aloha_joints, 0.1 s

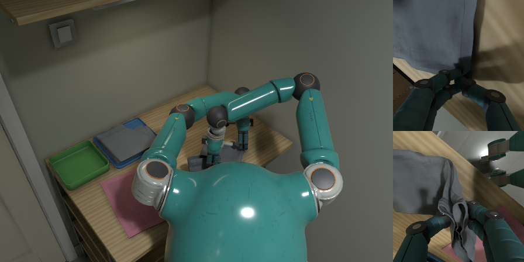R joints 136 35 -88 119 103 -75 -60, 331 44 912, 7 -1 -100, -98 16 -7, 0, tips 0 -10 145, 12 4 147, -12 5 147. L joints 112 16 -77 52 -74 89 50, 504 -103 821, -30 -11 -95, 95 -16 -28, 0, tips 0 2 144, 12 -3 147, -12 2 145. Torso joints 394. Base. Camera -494 146 1820, 74 -3 -67, 0 -100 4
[1.948, 0.276, -1.336, 0.901, -1.296, 1.555, 0.879, 0.00, 0.000, 0.002, 0.144, 0.012, -0.003, 0.147, -0.012, 0.002, 0.145, 2.368, 0.612, -1.536, 2.080, 1.801, -1.303, -1.053, 0.00, 0.000, -0.010, 0.145, 0.012, 0.004, 0.147, -0.012, 0.005, 0.147, 0.394, 0.000, 0.000, 0.000]

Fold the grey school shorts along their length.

[1.947, 0.276, -1.336, 0.900, -1.297, 1.553, 0.878, 0.00, 0.000, -0.011, 0.137, 0.012, 0.011, 0.140, -0.012, 0.011, 0.140, 2.368, 0.613, -1.536, 2.079, 1.801, -1.304, -1.053, 0.00, 0.000, 0.016, 0.131, 0.012, -0.016, 0.136, -0.012, -0.016, 0.136, 0.394, 0.000, 0.000, 0.000]
